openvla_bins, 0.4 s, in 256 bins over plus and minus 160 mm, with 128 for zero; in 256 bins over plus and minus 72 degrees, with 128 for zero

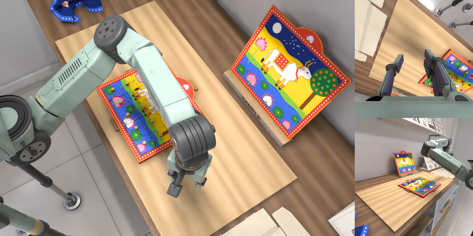R 26 152 791, 0 47 88, -89 -40 21, 50. Base. Camera 1764, 0 -47 -88

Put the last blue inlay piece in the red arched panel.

done
